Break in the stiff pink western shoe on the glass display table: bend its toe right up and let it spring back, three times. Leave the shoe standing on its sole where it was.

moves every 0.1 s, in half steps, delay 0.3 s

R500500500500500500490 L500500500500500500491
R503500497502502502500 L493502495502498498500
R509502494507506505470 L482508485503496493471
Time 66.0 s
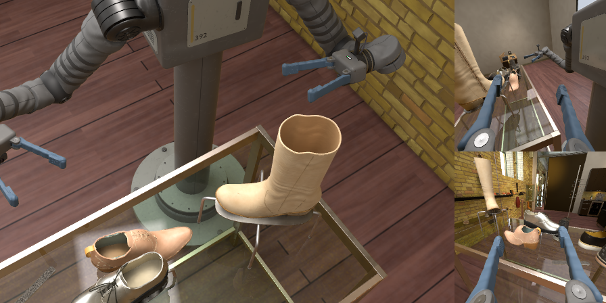C557 R419754386582508443445481419124e401792486 L562736454408507462467536587124e616790538

R520504487512510510500 L465516473507490486500
R531506481520516514460 L447524456510486479477
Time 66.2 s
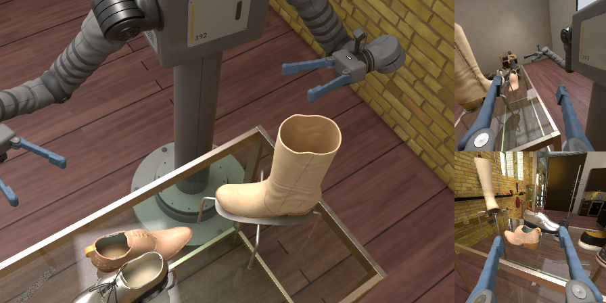C557 R419754386581508443445481419124e401792486 L562736454408507462467536587119e616790538

R539508475527520519460 L433532445515482474500
R545508472529524522463 L422536435516478470470e515478431
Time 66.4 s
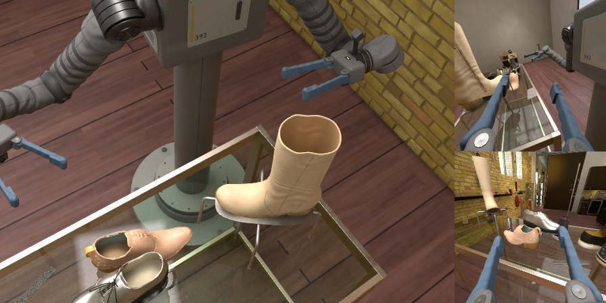C557 R420754386580511441443483420111e401792486 L560737453409510461467536587095e616790537

R546508469532526524500 L419538432517476467500e514474417
R549508471532526524475 L415540431517474466478e509468402
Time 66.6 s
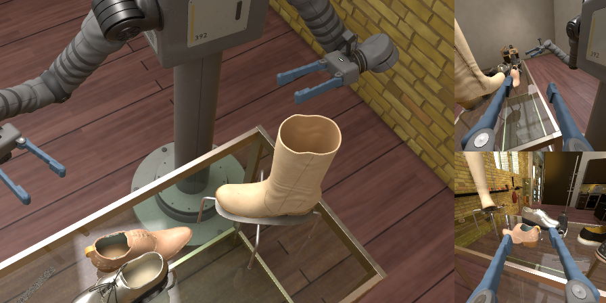C557 R423755384577519438440485421071e400792486 L555739449411517458465535587072e617788534

R546508469532526524500 L417542430517474466500e506462390
R546508469532526524491 L417544430517474466494e500456379
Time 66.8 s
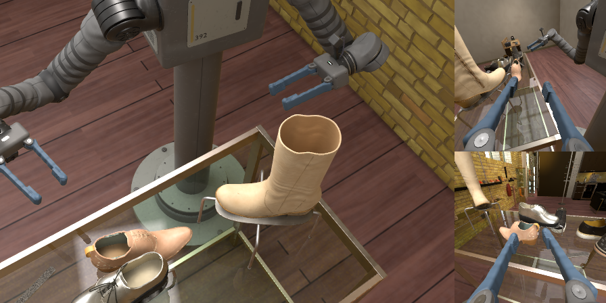C557 R427755381571529436436488424048e398790485 L548742444416527454463534587049e619786528

R546508469532526524500 L417546432517474466500e490450373
R546508469532526524493 L417550432517474466494e481444367
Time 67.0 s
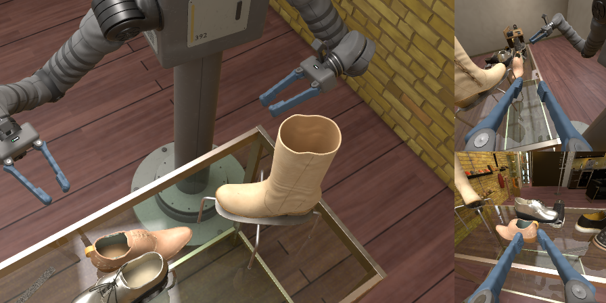C557 R431756379564539434432490428030e395788483 L542745438422537450461533586035e619784520

R547510471532526524500 L418554434519474465500
R544510470532528524496 L420556434519474465495e474418362
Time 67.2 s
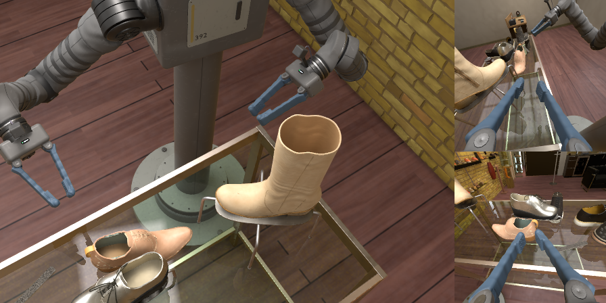C557 R434757377557548434428492432023e391784479 L536749433429546447458533585029e619780510

R544512470532528524500 L420558436519474465500e473396360
R545512472532528524500 L422558435517474464497e469378361
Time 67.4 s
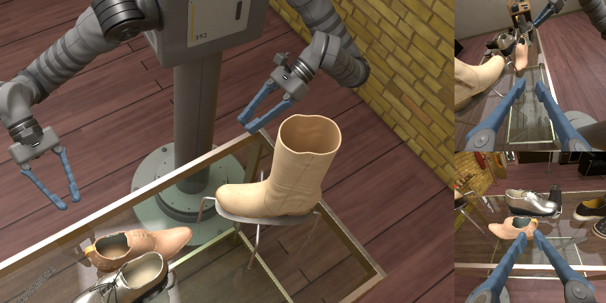C557 R438757374549558435424493436016e386778473 L529753428437555445456533583023e617776500

R545514474532526524500 L422560435517474464500e456366364
R546516476532526524500 L425562437518474463500e438362368
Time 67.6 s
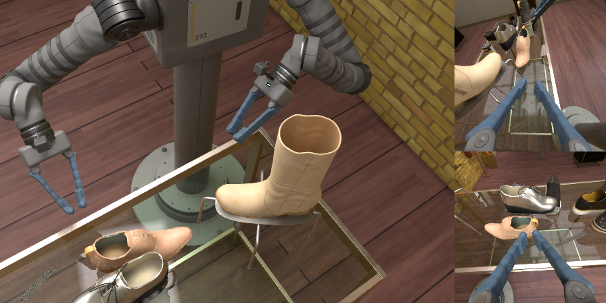C557 R442758372540566437420493441012e381771465 L523757423446563444453533582018e615769490

R546518476532526524500 L425562437519474465500e417360377
R546520477532526524500 L425564439519476465500e399364387
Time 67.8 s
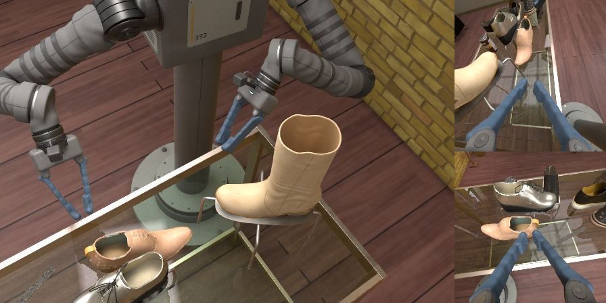C557 R445759370532574440416493446012e378761456 L517762418456570444451533580015e612760479

R538516479528522523500 L434558443515478468500e396378408
R525514482525520519500e510232436 L444548453512482473500e402400429
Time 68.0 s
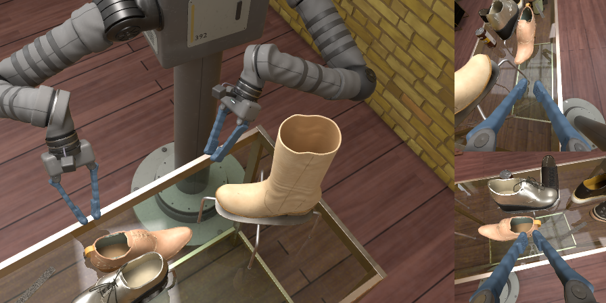C557 R449761368523581445413492451012e376749447 L511767413466577445449534579015e607749469

R512510487520520514500e526238461 L457538462512484479500e413420450
R514508489519518510500e548276467 L462532467510486481500e420434460
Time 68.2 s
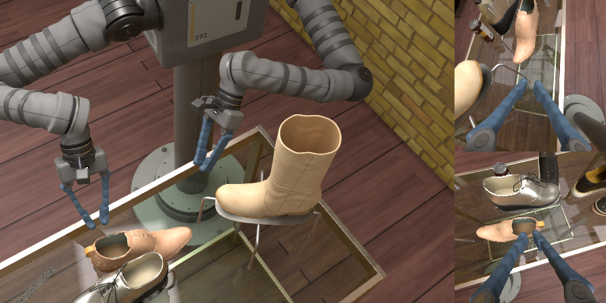C557 R454762366514586451411490456012e376733438 L505771408477582447447535577015e599739461

R521510491516516509500 L465530471509488484500e426442469
R526510490516512507500 L468526474507490486500e431446474
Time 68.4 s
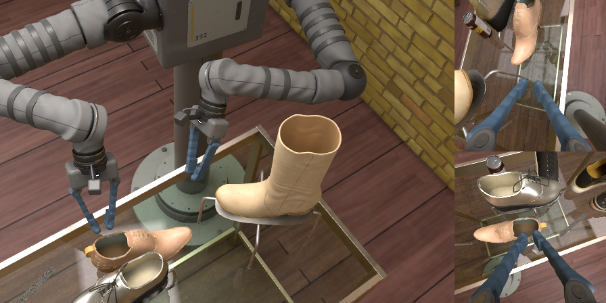C557 R454763365507589455409487460012e377711434 L501775405485585449446536576015e592732456

R521508495 L478518482e451462484
R516504497 L488510490503496495500
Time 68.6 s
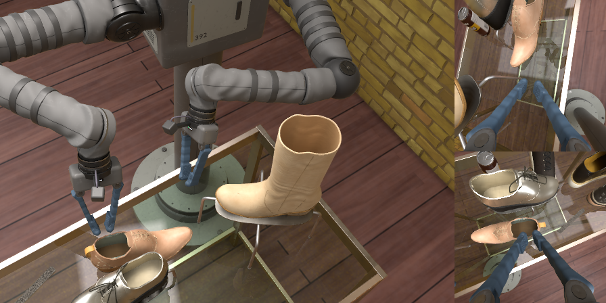C557 R455764364502591459408486464012e382696431 L498777403491587451445537575015e586728454

hold
hold
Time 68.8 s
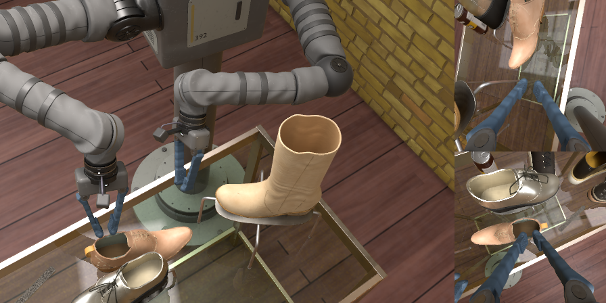C557 R457765363499593463407485466012e386689428 L496779401495588452445537574015e581724452

L500500500
hold
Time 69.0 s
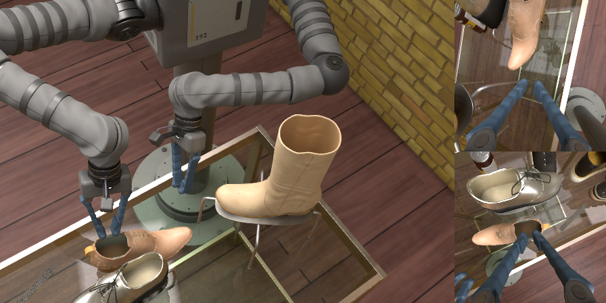C557 R458765363499593464407486466012e387688427 L496779401496588453444537574015e580723452

R500502500
R505516495500496500500
R508532488500494500500
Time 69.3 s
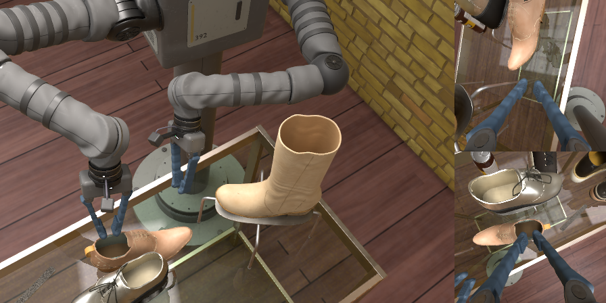C557 R458765363499593464407486466012e387688427 L496779400496588453444537574015e579723452

R510552479500494500500
R507566474
